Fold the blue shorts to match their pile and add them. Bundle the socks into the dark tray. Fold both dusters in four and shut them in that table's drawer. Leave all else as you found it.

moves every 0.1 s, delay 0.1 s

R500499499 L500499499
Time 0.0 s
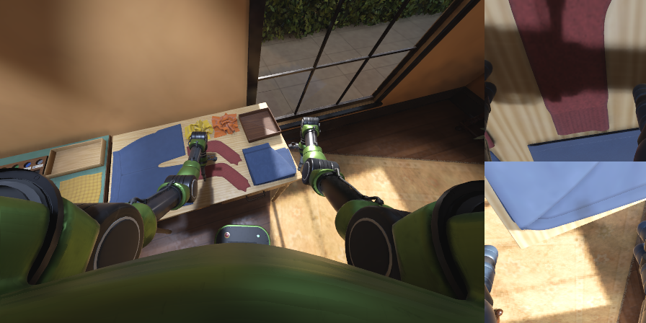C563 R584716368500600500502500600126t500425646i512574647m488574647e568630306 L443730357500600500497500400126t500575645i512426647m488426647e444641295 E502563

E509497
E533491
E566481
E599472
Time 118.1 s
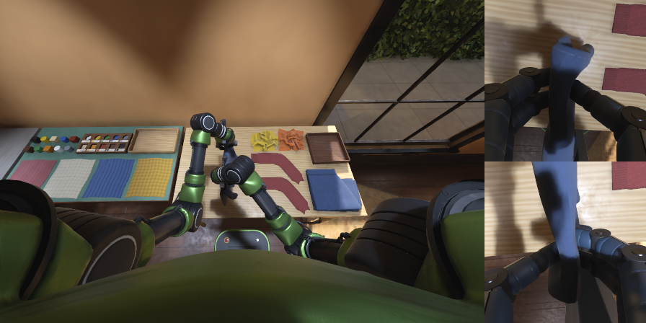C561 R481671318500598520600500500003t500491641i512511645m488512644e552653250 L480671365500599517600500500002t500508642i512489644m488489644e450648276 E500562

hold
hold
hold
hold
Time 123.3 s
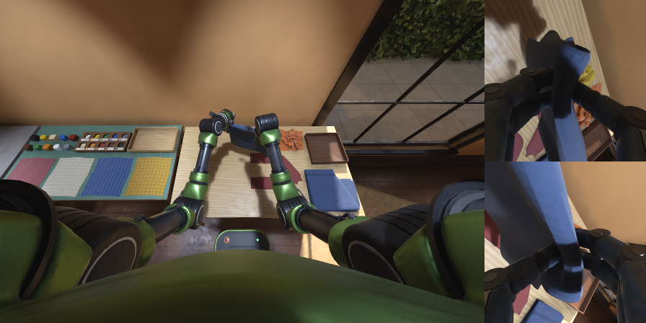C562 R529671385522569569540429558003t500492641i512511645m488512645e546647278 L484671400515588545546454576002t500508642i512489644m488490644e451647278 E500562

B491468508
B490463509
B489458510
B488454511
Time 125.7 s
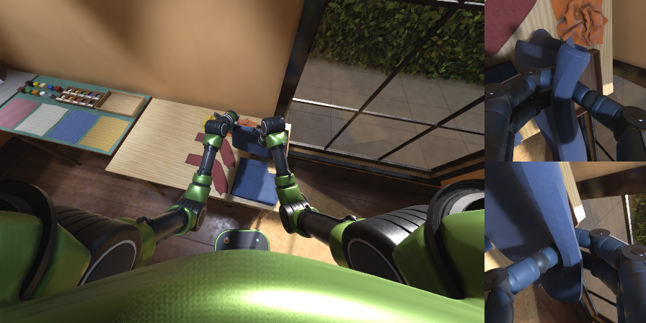C563 R535673377522571568541431560003t500492641i512511645m488512645e551649262 L491673392514589544546455576002t500508641i512489644m488490644e455648265 E500562

B486460507
B484468501
L501505507 B487472503
B492474507
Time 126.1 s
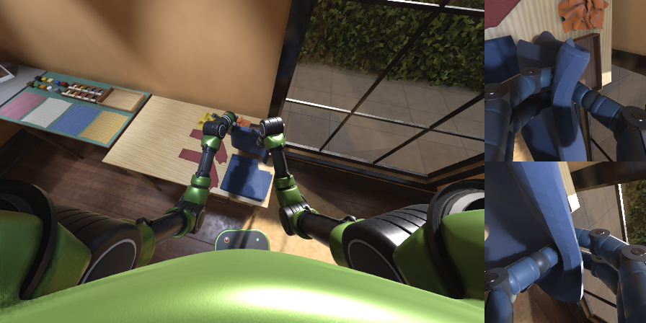C562 R533671381522569569541429558003t500492641i512511645m488512645e549650272 L488670395514588546547453575002t500508641i512489644m488490644e453650273 E500562

B496477508
B497482506
B498488504
B499493502
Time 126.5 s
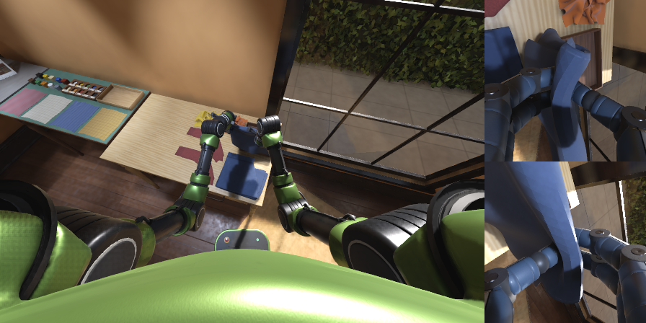C562 R532672382522569569540429558002t500492641i512511645m488512645e551649272 L487672397515588545546454576002t500508641i512489644m488490644e455649272 E500562

hold
hold
hold
hold
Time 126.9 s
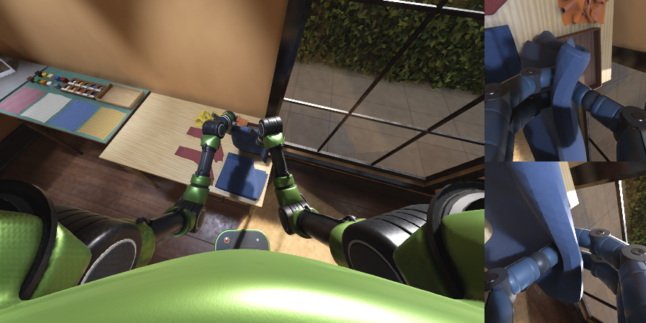C562 R533671380522569569540429558002t500492641i512511645m488512645e553650270 L489671395515588545546453575002t500508641i512489644m488490644e457649270 E500562

hold
hold
hold
hold
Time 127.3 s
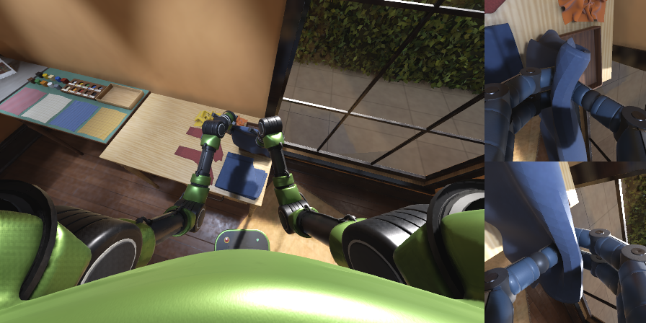C562 R532671381522569569541429558002t500492641i512511645m488512645e552650271 L488671396515588545546453575002t500508641i512489644m488490644e456649272 E500562

hold
hold
hold
hold
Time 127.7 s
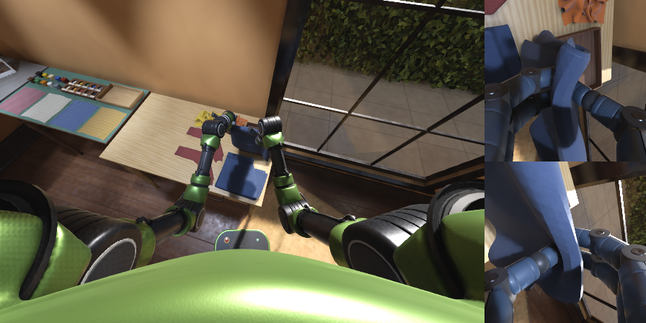C562 R533671381522569569540429558002t500492641i512511645m488512645e553650270 L488672396515588545546454576002t500508641i512489644m488490644e457649271 E500562

R502499497 L502499498
R501499498
hold
L501500498
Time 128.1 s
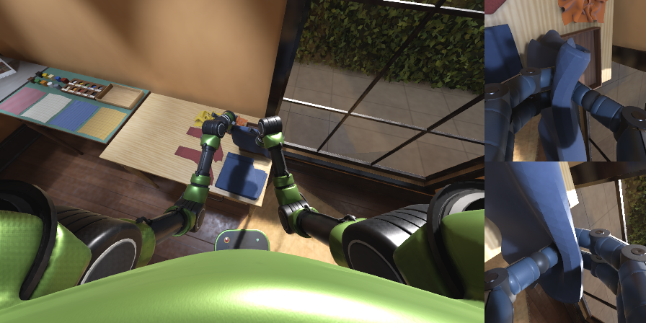C562 R532671381522569569541429558002t500492641i512511645m488512645e552650271 L488671396515588545546453575002t500508641i512489644m488490644e456649272 E500562

hold
hold
hold
hold
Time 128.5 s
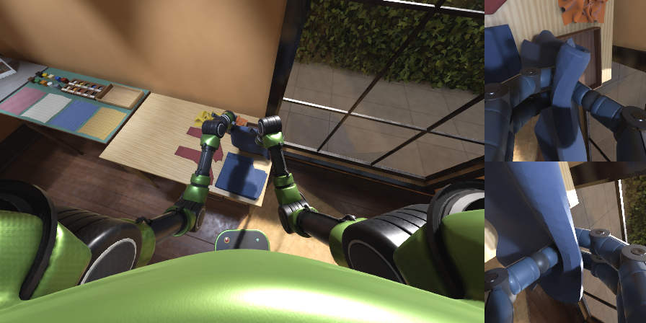C562 R532671381522569569541429558002t500492641i512511645m488512645e552649271 L488671396515588545546454575002t500508641i512489644m488490644e456649272 E500562

R502501498
hold
hold
hold
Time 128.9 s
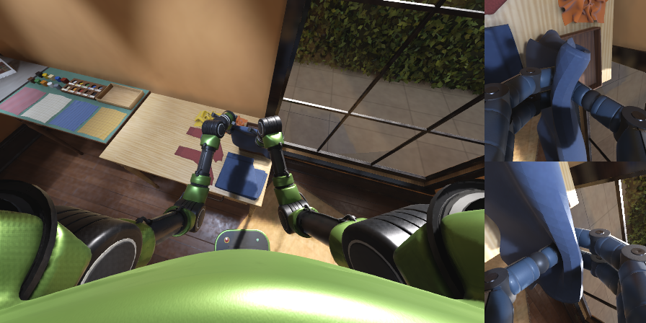C562 R532671381522569569541429558002t500492641i512511645m488512645e552650271 L488671396515588545546453575002t500508641i512489644m488490644e456649272 E500562

hold
hold
hold
hold
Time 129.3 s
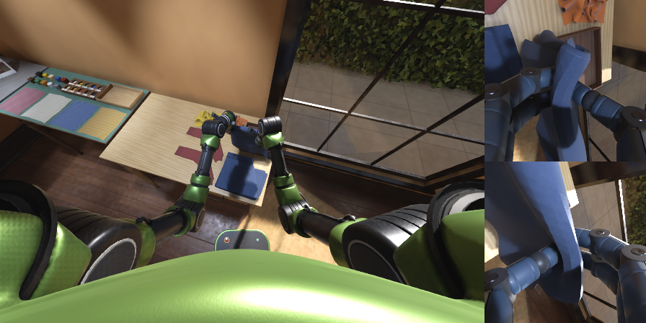C562 R532671381522569569541429558002t500492641i512511645m488512645e552650271 L488671396515588545546453575002t500508641i512489644m488490644e456649271 E500562

hold
hold
hold
hold
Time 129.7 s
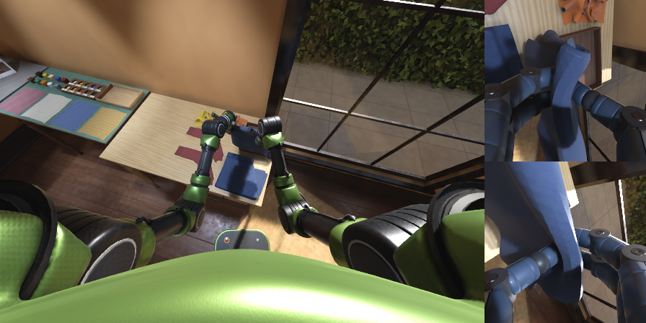C562 R532671381522569569541429558002t500492641i512511645m488512645e552650271 L488671396515588545546453575002t500508641i512489644m488490644e456649271 E500562

hold
hold
hold
hold
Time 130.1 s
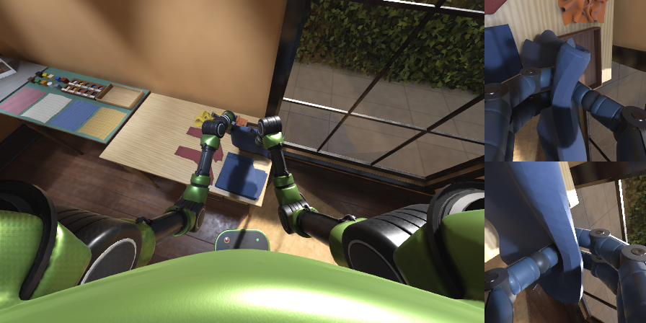C562 R532671381522569569541429558002t500492641i512511645m488512645e552650271 L488671396515588545546453575002t500508641i512489644m488490644e456649271 E500562

hold
hold
hold
hold
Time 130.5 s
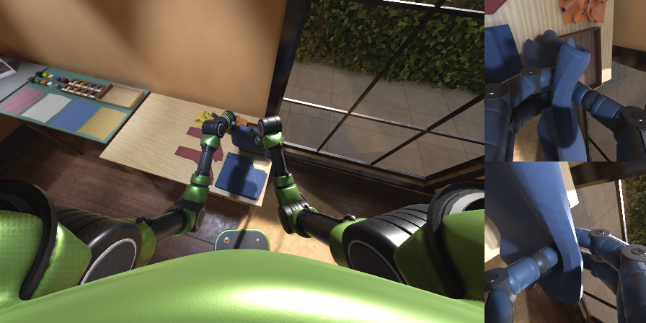C562 R532671381522569569541429558002t500492641i512511645m488512645e552650271 L488671396515588545546453575002t500508641i512489644m488490644e456649271 E500562

hold
R503503504 L503503503
R505507509499500500500 L505506509
R508512516498500501500 L507511515499499501500
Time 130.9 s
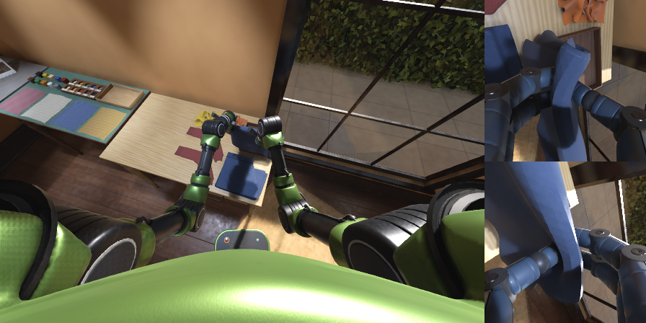C562 R533672382522569569540429558002t500492641i512511645m488512645e552649271 L488672397515588545546454575002t500508641i512489644m488490644e456649272 E500562

R509516520497499501500 L508515519498499501500
R508518520497499501500 L508517518
R507519516497499501500 L506518515498500501500
R505518509498500501500 L504518508498500501500
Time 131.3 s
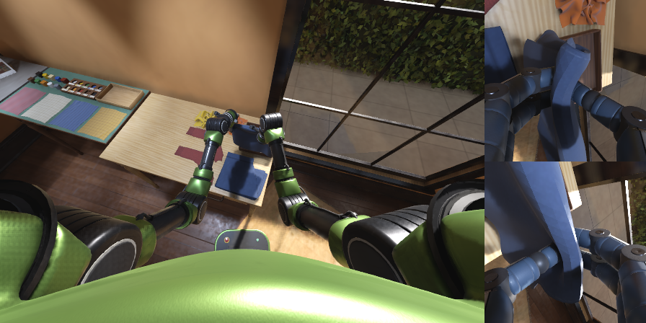C562 R535677389521572566541432561002t500492641i512511645m488512645e552647276 L490677403514589543546456577002t500508641i512489644m488490644e458647278 E500562

R503519501498500501500 L503518501498500501500
R501519495498500501500 L501518494497499501500
R499520490497500501500 L500518490497499501500
R498520485 L498519485496500501500
